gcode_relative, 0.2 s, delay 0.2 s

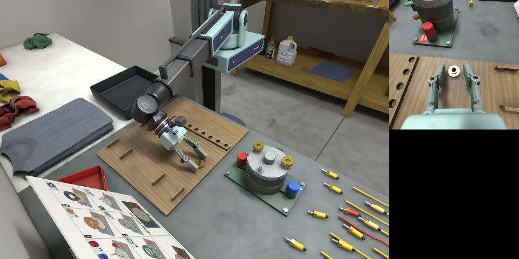R 434 -659 32, 81 14 -58, 17 -98 0, 41. Camera 762 -977 581, -53 51 -68, 73 68 -6

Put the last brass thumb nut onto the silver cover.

G91 G1 X0.0 Y0.0 Z0.0 A0.2 B-0.1 C0.0 S40.9
